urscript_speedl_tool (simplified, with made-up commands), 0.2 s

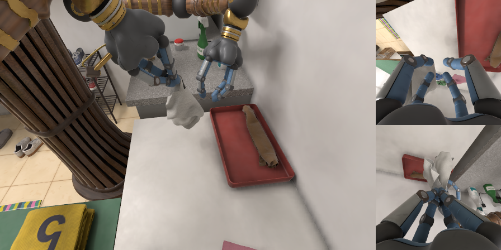R -58 248 397, 43 86 26, 25 -39 89, 1, tips 0 -8 181, 9 1 183, 1 12 185, -10 0 183. L 58 381 498, -33 87 -36, 71 48 51, 40, tips 0 30 179, 30 0 179, 0 -30 179, -30 0 179. Base. Camera 1419, -4 74 68, 100 5 0

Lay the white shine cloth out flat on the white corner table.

right: speedl(in_tool([0.006, -0.014, 0.026, 0.16, -0.22, 0.52]), a=5)
right: rq_move(255)
right: set_thumb([0.000, 0.000, 0.000])
right: set_index([0.000, 0.000, 0.000])
right: set_middle([0.000, 0.000, 0.000])
right: set_ring([0.000, 0.000, 0.000])
left: speedl(in_tool([-0.019, 0.001, 0.007, 0.20, 0.07, 0.58]), a=5)
left: rq_move(203)
left: set_thumb([0.000, 0.000, 0.000])
left: set_index([0.000, 0.000, 0.000])
left: set_middle([0.000, 0.000, 0.000])
left: set_ring([0.000, 0.000, 0.000])
set_base([0.000, 0.000, 0.00])
